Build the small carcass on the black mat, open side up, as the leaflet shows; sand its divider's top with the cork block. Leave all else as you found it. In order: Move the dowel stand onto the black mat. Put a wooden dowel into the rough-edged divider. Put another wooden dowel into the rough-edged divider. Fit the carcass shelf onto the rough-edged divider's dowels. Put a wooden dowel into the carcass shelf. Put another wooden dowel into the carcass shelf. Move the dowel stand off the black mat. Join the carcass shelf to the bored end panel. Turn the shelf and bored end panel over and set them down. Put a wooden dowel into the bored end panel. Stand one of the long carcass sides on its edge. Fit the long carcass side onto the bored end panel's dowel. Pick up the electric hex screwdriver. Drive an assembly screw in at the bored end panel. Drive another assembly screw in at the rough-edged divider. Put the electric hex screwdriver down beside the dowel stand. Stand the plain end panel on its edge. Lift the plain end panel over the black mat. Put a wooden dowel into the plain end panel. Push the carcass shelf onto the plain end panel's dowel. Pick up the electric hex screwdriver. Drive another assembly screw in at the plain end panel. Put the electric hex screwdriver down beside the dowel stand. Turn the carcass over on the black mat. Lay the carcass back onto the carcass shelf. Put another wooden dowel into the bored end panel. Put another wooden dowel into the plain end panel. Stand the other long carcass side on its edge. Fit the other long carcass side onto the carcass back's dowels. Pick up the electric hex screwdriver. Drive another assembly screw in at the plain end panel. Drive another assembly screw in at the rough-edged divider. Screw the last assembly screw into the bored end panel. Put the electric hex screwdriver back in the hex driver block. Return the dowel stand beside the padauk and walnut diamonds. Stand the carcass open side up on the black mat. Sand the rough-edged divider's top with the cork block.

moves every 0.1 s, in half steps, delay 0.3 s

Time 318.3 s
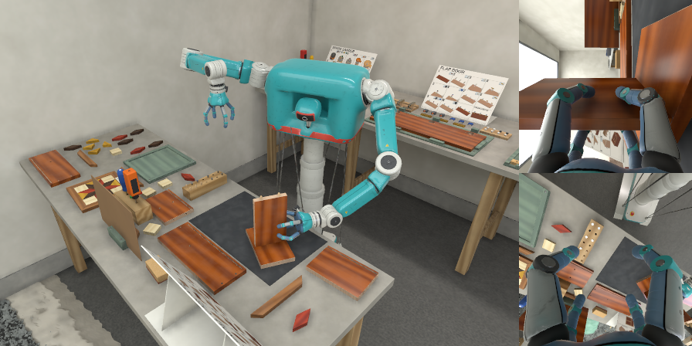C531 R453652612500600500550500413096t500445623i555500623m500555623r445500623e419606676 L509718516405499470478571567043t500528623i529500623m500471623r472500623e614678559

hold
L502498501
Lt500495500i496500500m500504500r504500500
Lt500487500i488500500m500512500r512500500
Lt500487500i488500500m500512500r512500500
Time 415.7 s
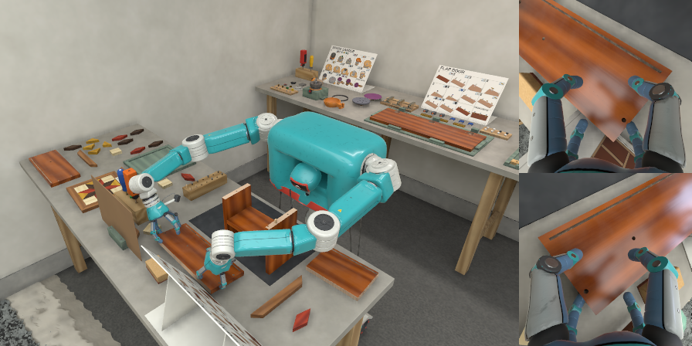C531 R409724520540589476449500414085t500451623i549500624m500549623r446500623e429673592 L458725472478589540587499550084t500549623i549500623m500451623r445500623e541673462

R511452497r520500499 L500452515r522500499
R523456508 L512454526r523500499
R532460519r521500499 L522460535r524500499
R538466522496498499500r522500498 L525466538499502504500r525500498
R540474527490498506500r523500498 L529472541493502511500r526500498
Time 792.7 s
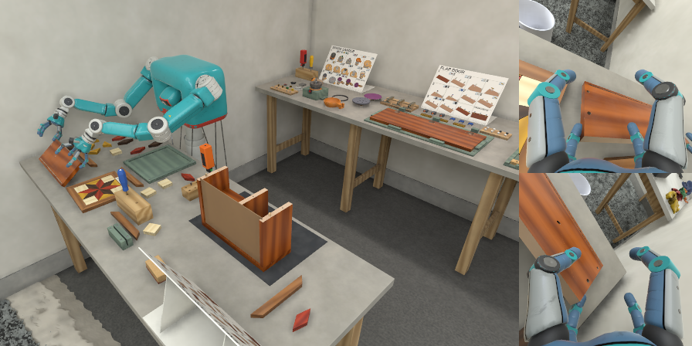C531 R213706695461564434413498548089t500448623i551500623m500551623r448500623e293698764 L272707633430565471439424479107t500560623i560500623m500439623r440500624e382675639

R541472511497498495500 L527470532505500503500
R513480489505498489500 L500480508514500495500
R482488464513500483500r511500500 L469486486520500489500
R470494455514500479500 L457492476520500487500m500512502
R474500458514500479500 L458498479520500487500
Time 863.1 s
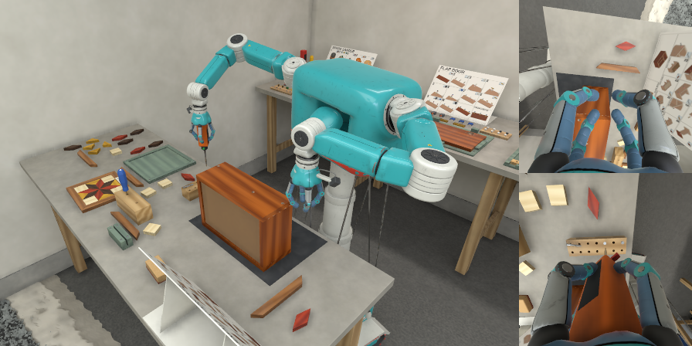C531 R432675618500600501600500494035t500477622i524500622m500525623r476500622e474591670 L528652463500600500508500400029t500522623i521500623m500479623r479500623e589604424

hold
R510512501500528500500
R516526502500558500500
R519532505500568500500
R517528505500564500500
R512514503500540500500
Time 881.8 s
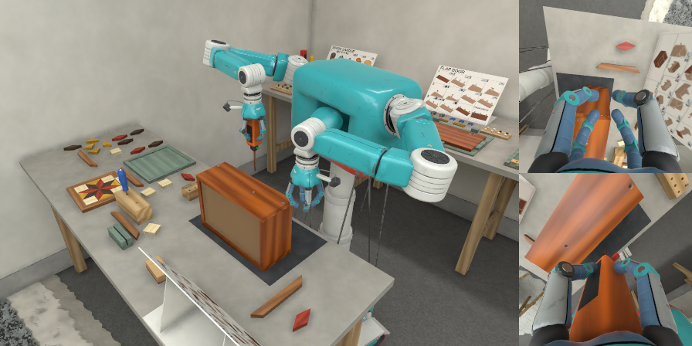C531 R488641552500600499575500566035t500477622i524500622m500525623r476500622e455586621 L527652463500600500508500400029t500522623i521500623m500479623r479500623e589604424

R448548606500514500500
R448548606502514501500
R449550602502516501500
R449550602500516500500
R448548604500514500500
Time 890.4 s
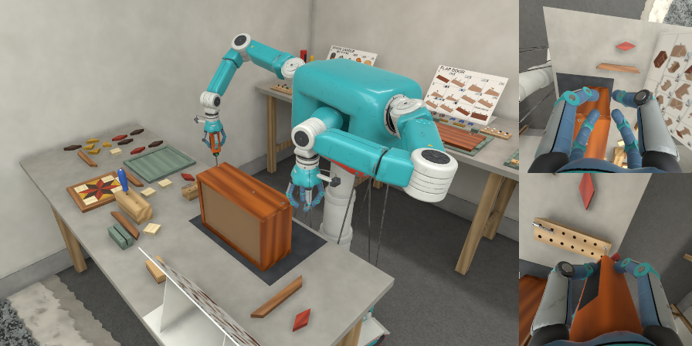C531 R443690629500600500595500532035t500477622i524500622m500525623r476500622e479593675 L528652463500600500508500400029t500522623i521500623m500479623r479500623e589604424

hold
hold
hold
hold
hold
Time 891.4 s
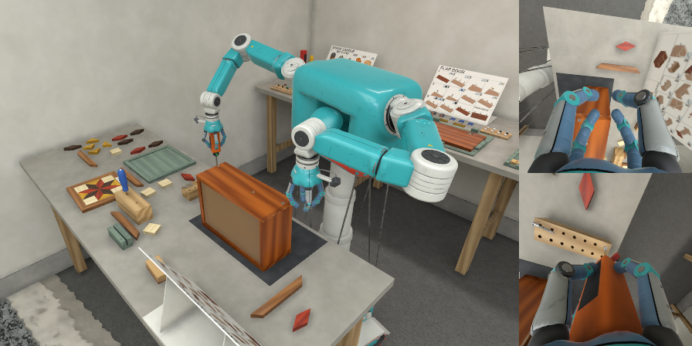C531 R443690629500600500595500532035t500477622i524500622m500525623r476500622e479593675 L528652463500600500508500400029t500522623i521500623m500479623r479500623e589604424

hold
hold
hold
hold
hold
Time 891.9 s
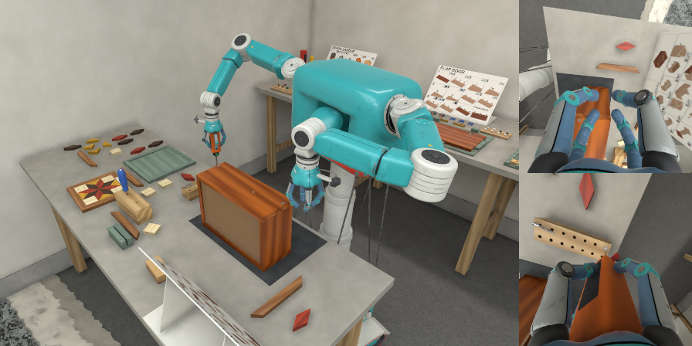C531 R443690629500600500595500532035t500477622i524500622m500525623r476500622e479593675 L528652463500600500508500400029t500522623i521500623m500479623r479500623e589604424

hold
hold
hold
hold
hold
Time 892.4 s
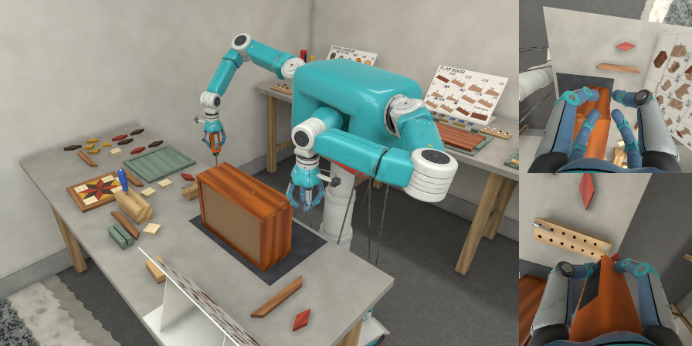C531 R443690629500600500595500532035t500477622i524500622m500525623r476500622e479593675 L528652463500600500508500400029t500522623i521500623m500479623r479500623e589604424

hold
hold
hold
hold
hold
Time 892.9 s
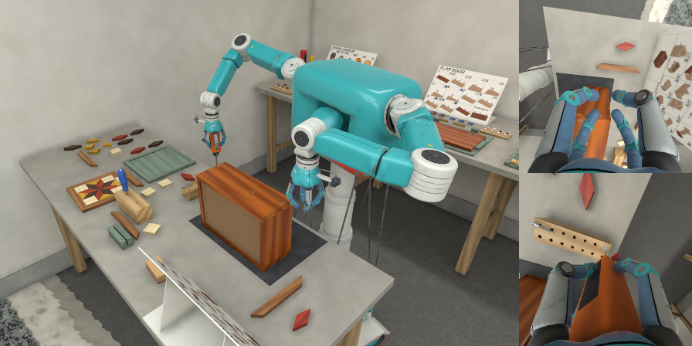C531 R443690629500600500595500532035t500477622i524500622m500525623r476500622e479593675 L528652463500600500508500400029t500522623i521500623m500479623r479500623e589604424

hold
hold
hold
hold
hold
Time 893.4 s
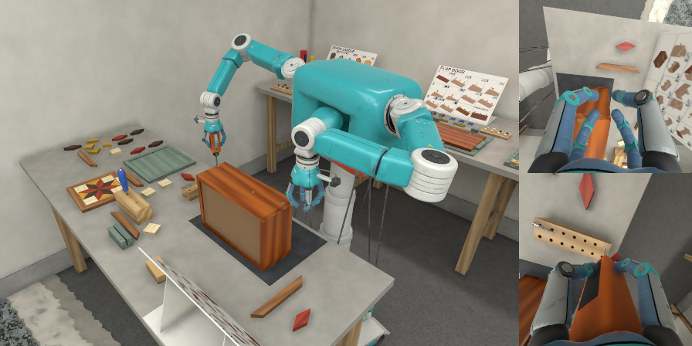C531 R443690629500600500595500532035t500477622i524500622m500525623r476500622e479593675 L528652463500600500508500400029t500522623i521500623m500479623r479500623e589604424

hold
hold
hold
hold
hold
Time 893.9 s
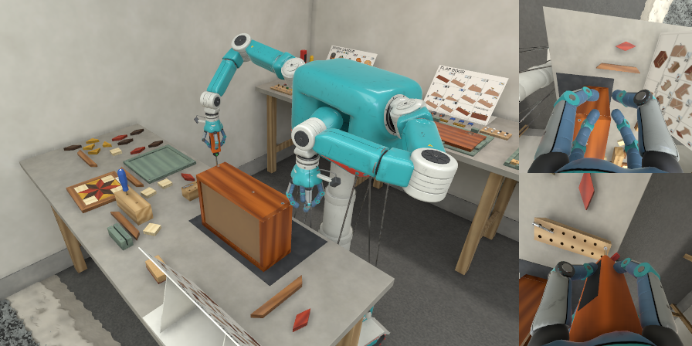C531 R443690629500600500595500532035t500477622i524500622m500525623r476500622e479593675 L528652463500600500508500400029t500522623i521500623m500479623r479500623e589604424

hold
hold
hold
hold
hold
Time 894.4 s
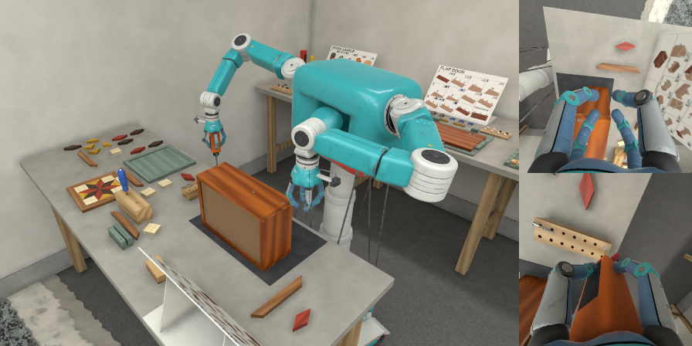C531 R443690629500600500595500532035t500477622i524500622m500525623r476500622e479593675 L528652463500600500508500400029t500522623i521500623m500479623r479500623e589604424

hold
hold
hold
hold
R502494501
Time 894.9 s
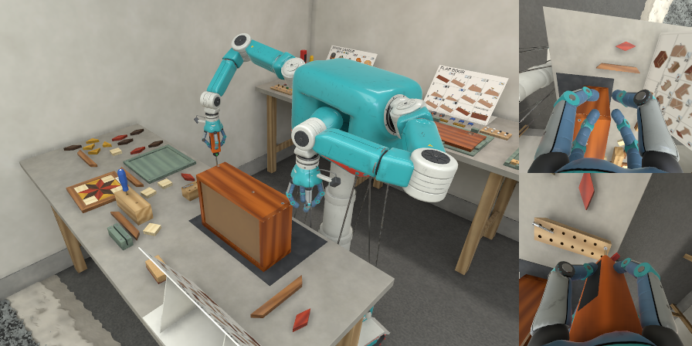C531 R443690629500600500595500532035t500477622i524500622m500525623r476500622e479593675 L528652463500600500508500400029t500522623i521500623m500479623r479500623e589604424

R502484501
R502472501
R502462501
R502454501
R501446496
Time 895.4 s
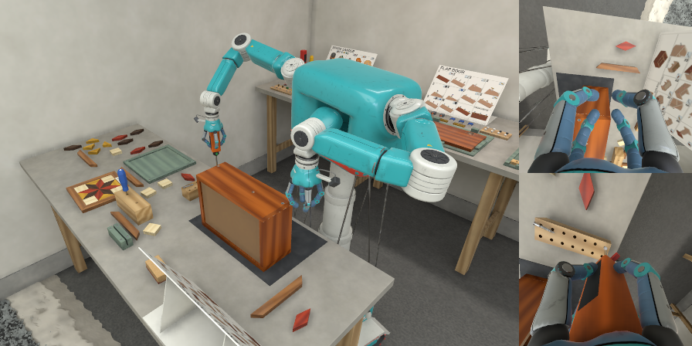C531 R443687629500600500595500532035t500477622i524500622m500525623r476500622e480592676 L527652463500600500508500400029t500522623i521500623m500479623r479500623e589604424

R502432478
R503420455
R507412432
R510412414
R510412407
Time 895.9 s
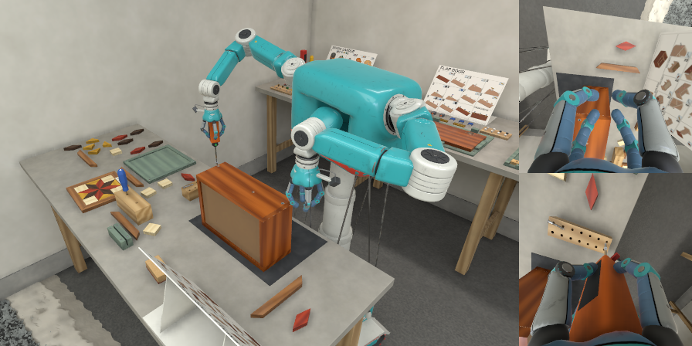C531 R443672625500600500595500532035t500477622i524500622m500525623r476500622e483587677 L528652463500600500508500400029t500522623i521500623m500479623r479500623e589604424

R510412406e456494453
R510410406
R510410407
R512412408
R514414405
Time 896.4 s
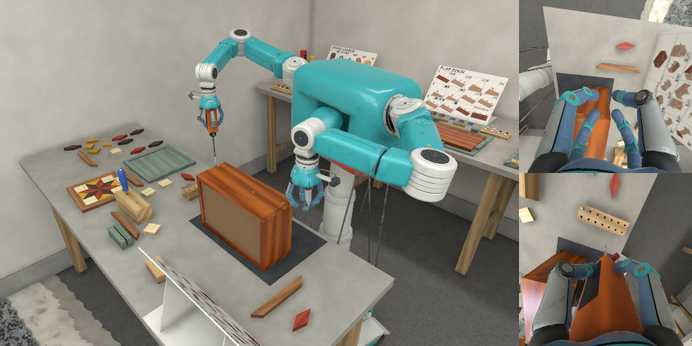C531 R446648599500600500595500532035t500477622i524500622m500525623r476500622e472586666 L528652463500600500508500400029t500522623i521500623m500479623r479500623e589604424

R524424401e459480411
R535438396e465478406
R549454393e470480399
R562470396e479484399
R574484399e485486399
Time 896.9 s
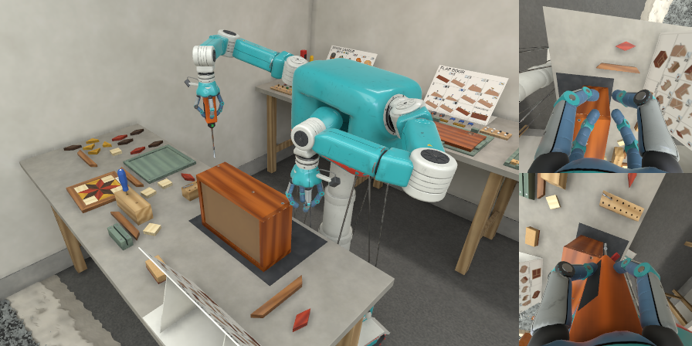C531 R451627572500600500595500532035t500477622i524500622m500525623r476500622e461581644 L528652463500600500508500400029t500522623i521500623m500479623r479500623e589604424

R581492403e493486399
R587496405
R588498407
R586498407
R583498410e528486394
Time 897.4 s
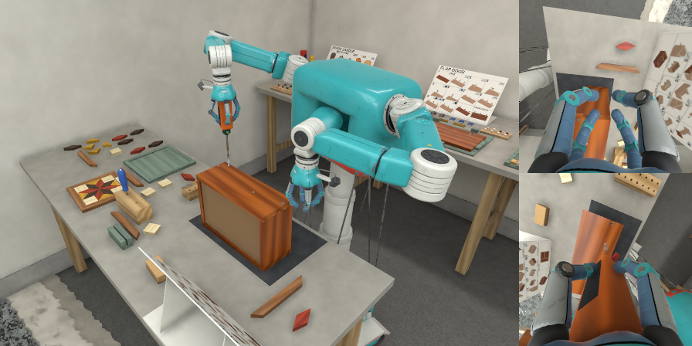C531 R471624544500600500595500532035t500477622i524500622m500525623r476500622e457578615 L528652463500600500508500400029t500522623i521500623m500479623r479500623e589604424

R572498424
R556496442
R530496471
hold
hold
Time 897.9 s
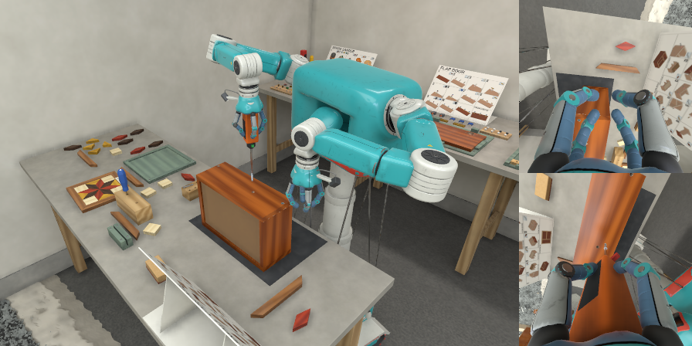C531 R492625522500600500595500532035t500477622i524500622m500525623r476500622e464576589 L528652463500600500508500400029t500522623i521500623m500479623r479500623e589604424

R501494502
hold
hold
hold
hold
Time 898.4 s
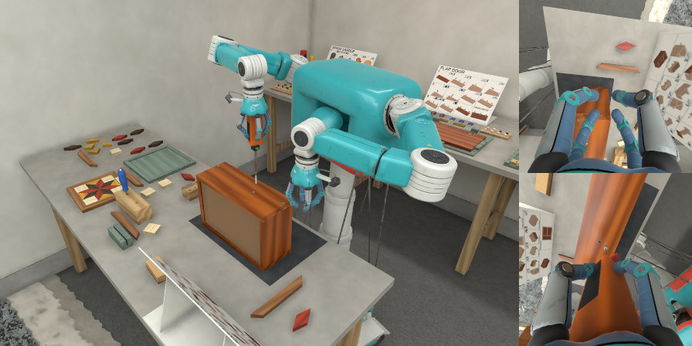C531 R493625520500600500595500532035t500477622i524500622m500525623r476500622e465576587 L528652463500600500508500400029t500522623i521500623m500479623r479500623e589604424

R503494503
R503494503
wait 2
R489510487499500502500
R478524474
R485528479502500501500
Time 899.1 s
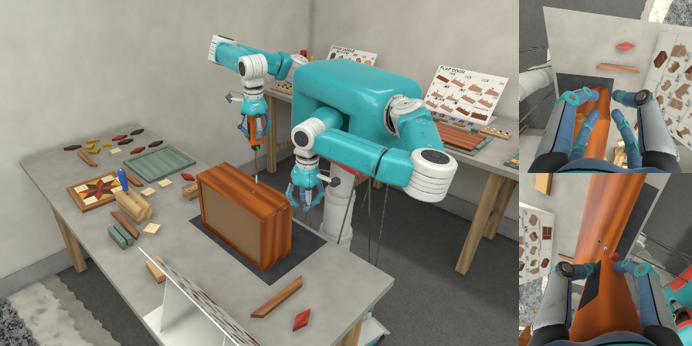C531 R493624521500600500595500532035t500477622i524500622m500525623r476500622e465576588 L528652463500600500508500400029t500522623i521500623m500479623r479500623e589604424

R496522493
R502510501
hold
hold
hold
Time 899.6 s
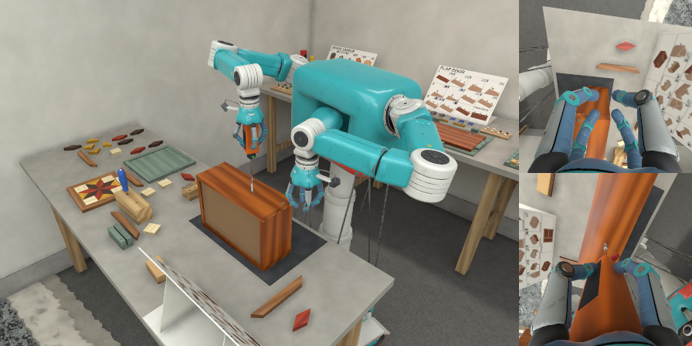C531 R489631517500600501595500532035t500477622i524500622m500525623r476500622e464580584 L527652463500600500508500400029t500522623i521500623m500479623r479500623e589604424

hold
hold
R504498501
R504504501498500499500
R502508501
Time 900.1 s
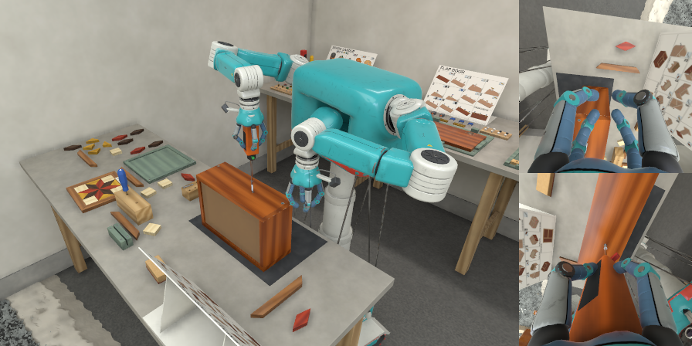C531 R489631517500600500595500532035t500477622i524500622m500525623r476500622e464580584 L527652463500600500508500400029t500522623i521500623m500479623r479500623e589604424

R501506502
R503506503
R504506501
R502506501
R502506501
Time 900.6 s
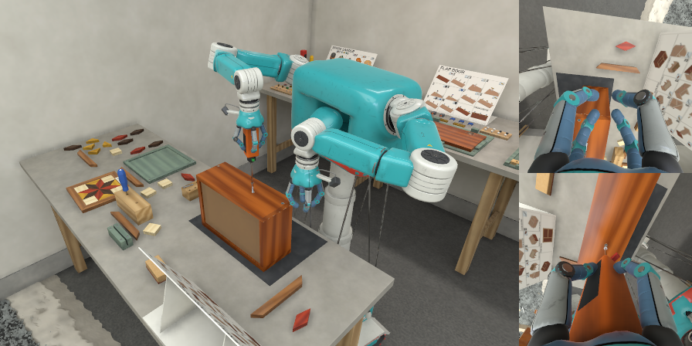C531 R489634517500600500595500532035t500477622i524500622m500525623r476500622e464581585 L527652463500600500508500400029t500522623i521500623m500479623r479500623e589604424

R501508502
R501496502
hold
hold
hold
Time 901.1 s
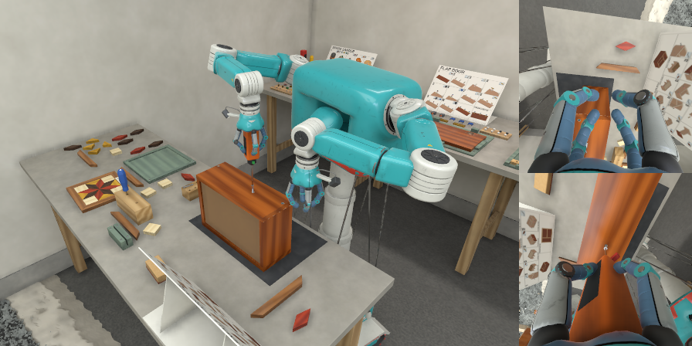C531 R489635516500600499595500532035t500477622i524500622m500525623r476500622e464582585 L528652463500600500508500400029t500522623i521500623m500479623r479500623e589604424

R502496501
hold
hold
R501500502
R501506502
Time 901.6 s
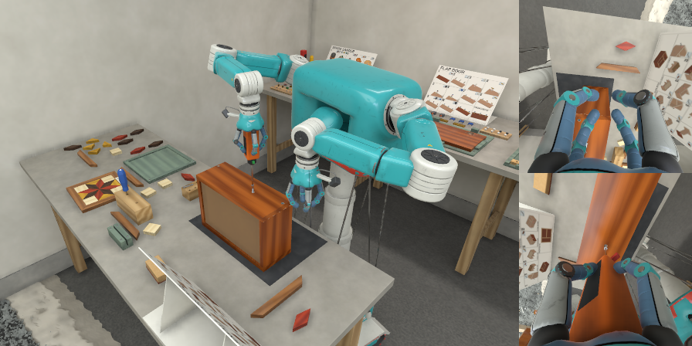C531 R489635516500600500595500532035t500477622i524500622m500525623r476500622e464582584 L528652463500600500508500400029t500522623i521500623m500479623r479500623e589604424

R501510502
R502514501
R500516500
R499516502
R499518502
